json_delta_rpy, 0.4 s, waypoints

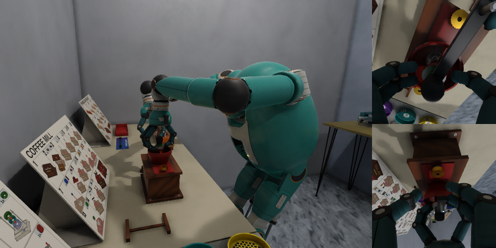R 516 2 176, 1 61 -79, -100 0 0, 38, tips 0 -28 145, 12 27 146, -12 27 147. L 507 102 158, 5 2 -100, -91 -40 -6, 46, tips 0 32 130, 12 -31 131, -12 -31 131. Base. Camera 632 866 442, -28 -93 -24, -96 28 2

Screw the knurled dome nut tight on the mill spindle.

{"right": {"thumb": {"thumb_x": 0.0, "thumb_y": 0.5, "thumb_z": -0.1}, "index": {"index_x": 0.0, "index_y": -0.1, "index_z": -0.1}, "middle": {"middle_x": 0.0, "middle_y": -0.2, "middle_z": -0.1}}, "left": {"rotation": {"roll": -0.1, "pitch": -0.1, "yaw": -0.1}, "grip": 0.29, "thumb": {"thumb_x": 0.0, "thumb_y": -3.5, "thumb_z": 0.0}, "index": {"index_x": 0.0, "index_y": 4.5, "index_z": 0.0}, "middle": {"middle_x": 0.0, "middle_y": 4.5, "middle_z": 0.0}}}
